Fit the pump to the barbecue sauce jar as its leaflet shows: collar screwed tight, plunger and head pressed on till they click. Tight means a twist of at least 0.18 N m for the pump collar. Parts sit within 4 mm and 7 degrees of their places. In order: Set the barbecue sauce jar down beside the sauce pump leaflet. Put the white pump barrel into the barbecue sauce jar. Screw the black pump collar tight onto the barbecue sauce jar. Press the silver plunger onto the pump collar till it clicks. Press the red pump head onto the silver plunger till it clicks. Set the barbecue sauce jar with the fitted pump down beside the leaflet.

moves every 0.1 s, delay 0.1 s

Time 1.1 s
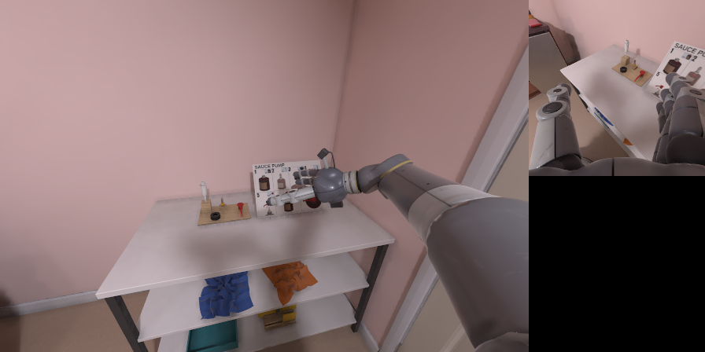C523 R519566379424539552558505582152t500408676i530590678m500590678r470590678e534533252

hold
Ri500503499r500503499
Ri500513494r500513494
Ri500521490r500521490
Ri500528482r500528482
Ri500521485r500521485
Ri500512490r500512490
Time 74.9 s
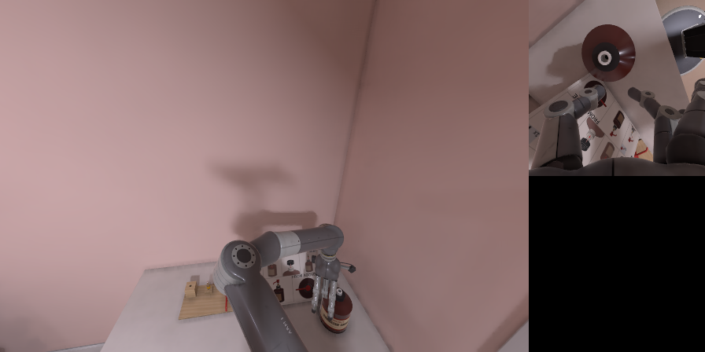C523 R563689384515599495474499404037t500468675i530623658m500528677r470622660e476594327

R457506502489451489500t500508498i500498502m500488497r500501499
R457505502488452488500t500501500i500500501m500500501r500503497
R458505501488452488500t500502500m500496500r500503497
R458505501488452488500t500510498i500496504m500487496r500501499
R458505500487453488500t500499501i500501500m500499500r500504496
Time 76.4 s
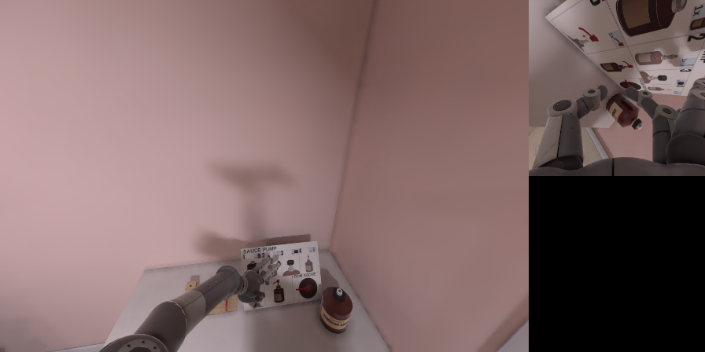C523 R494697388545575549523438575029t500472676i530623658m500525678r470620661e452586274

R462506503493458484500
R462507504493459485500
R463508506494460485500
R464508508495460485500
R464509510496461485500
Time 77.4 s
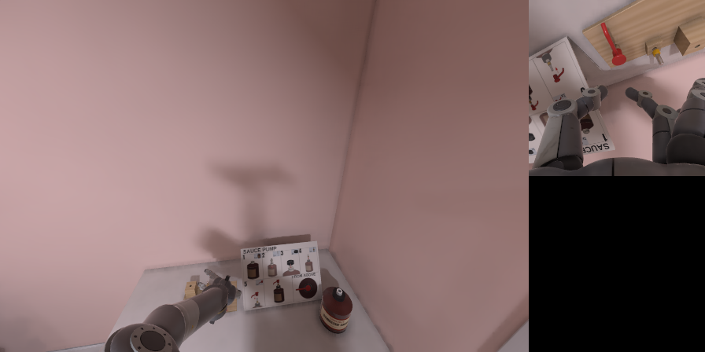C523 R450707397490574567402480507029t500472676i530624658m500525678r470620661e454586283

R468513518503463490500
R469513519505464491500
R472512518506472494500
R477510516505482497500
R487505511503491500500
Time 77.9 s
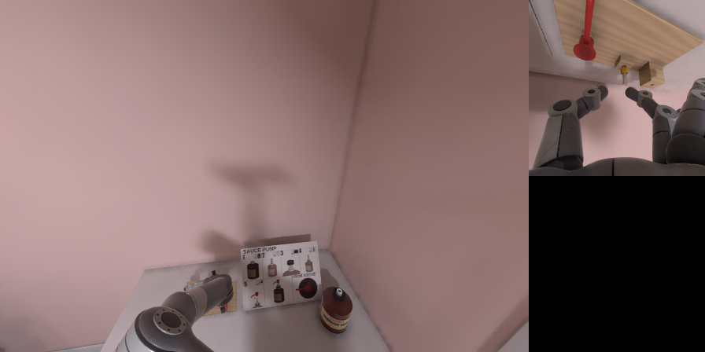C523 R432714405463573558415499447029t500472676i530624658m500525678r470620661e452598293

R497501505501497501500
R501499502
hold
hold
hold
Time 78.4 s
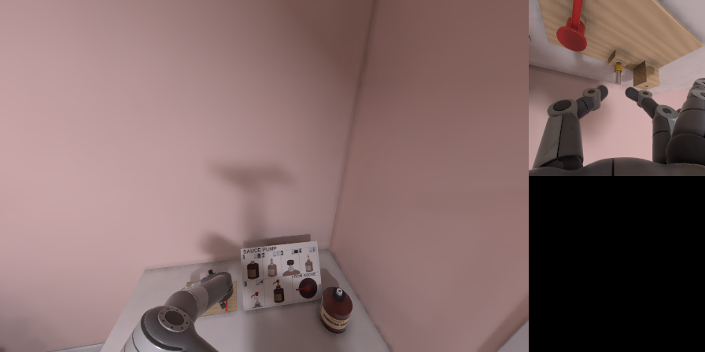C523 R429715407460572557418500442029t500472676i530624658m500525678r470620661e452599294

R502500501
hold
R501500501
hold
hold
R496507504e497511502
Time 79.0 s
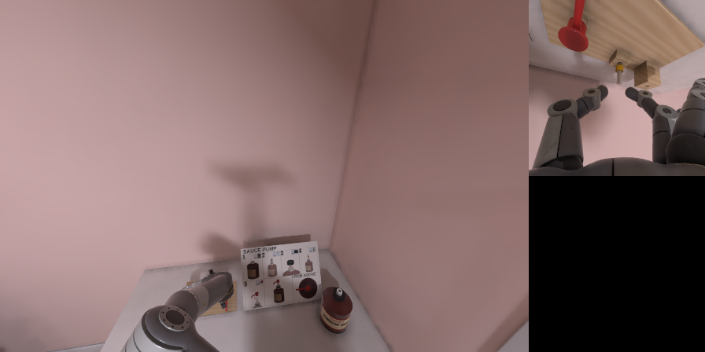C523 R430715408460572557418500442029t500472676i530624658m500525678r470620661e452600295

R492514509
R490516511
R491515510
R492513507
R494510506
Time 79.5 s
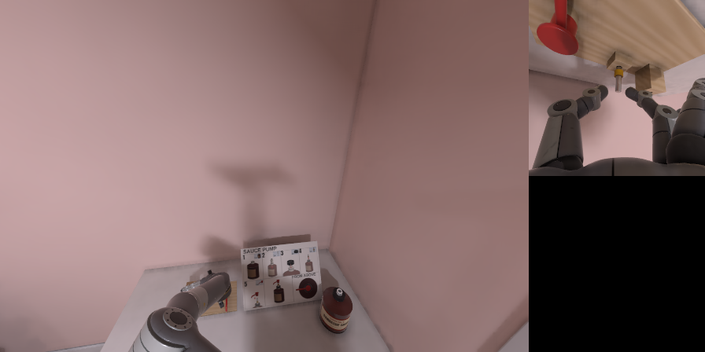C523 R425723412460572557418500442029t500472676i530624658m500525678r470620661e451608299

R497506504500499500500
R499502503
hold
hold
Rt500504500m500496500
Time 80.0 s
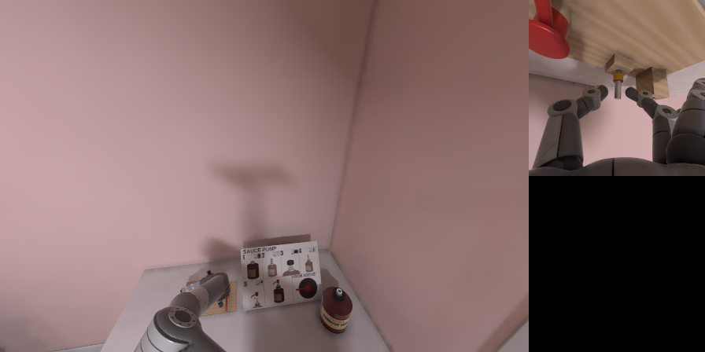C523 R424725414460572556419500442029t500472676i530624658m500525678r470620661e452610301

Rt500512500m500489500
Rm500489500
Rt500503499i500501499m500496499r500504496
Rt500510496i500498501m500485494r500502498
Rt500502499i500501499m500496499r500505496
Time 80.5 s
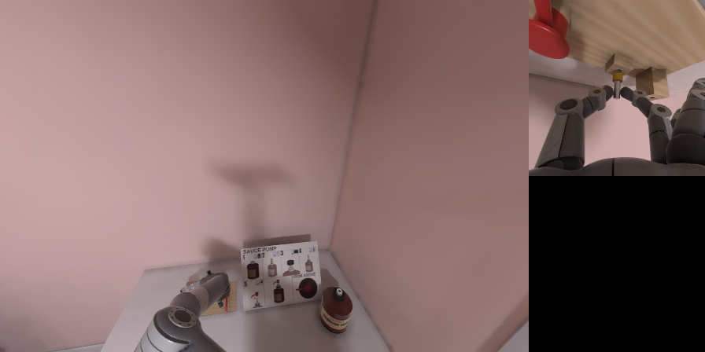C523 R424725414460572556419500442010t500482675i530623659m500515677r470619662e452610300

Rt500511497i500499500m500485495r500503498
Rt500518493i500498501m500475489r500499501
Rt500522490i500494505m500469483r500493505
Ri500494505r500492507
Ri500495503r500492506
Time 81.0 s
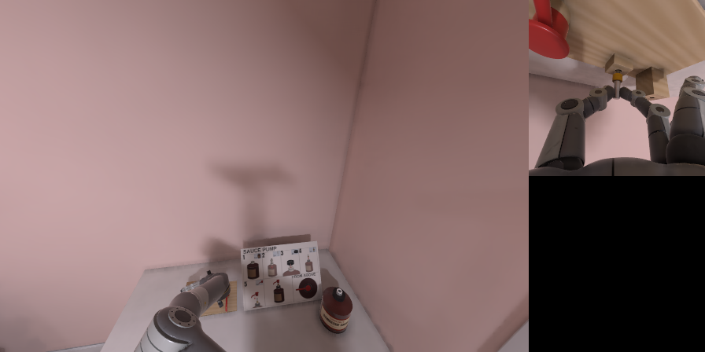C523 R424725414460572556419500442005t500484675i530613667m500513677r470615665e452610300

Ri500496503r500492505
Ri500497502r500492505
Ri500494503r500492505
Ri500497502r500492505
R500499499i500497502r500493504
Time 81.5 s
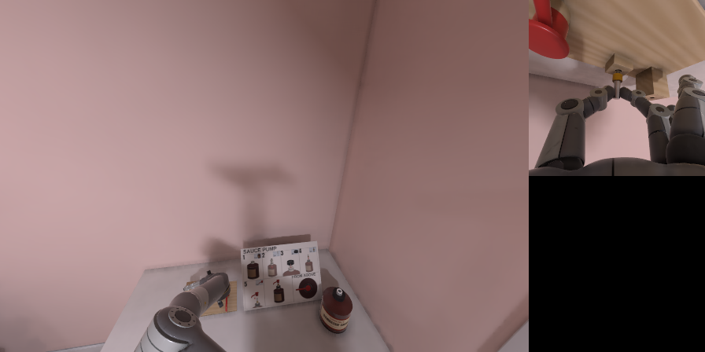C523 R424725414460572556419500442005t500484675i530606671m500513677r470604672e452610300

Ri500495503
Ri500497501
hold
Ri500499500r500498501
Ri500495502
